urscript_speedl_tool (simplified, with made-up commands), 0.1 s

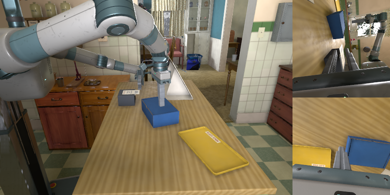R 63 370 802, 4 100 1, -28 0 96, 0. L -62 432 1252, -3 17 -98, -1 -99 -17, 30. Base. Camera 523, -1 39 92, 100 3 0

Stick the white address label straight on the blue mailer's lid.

right: speedl(in_tool([0.000, 0.000, 0.000, 0.00, 0.00, 0.00]), a=5)
right: rq_move(255)
left: speedl(in_tool([-0.002, -0.004, 0.050, 0.00, 0.00, 0.00]), a=5)
left: rq_move(195)
set_base([0.000, 0.000, 0.00])
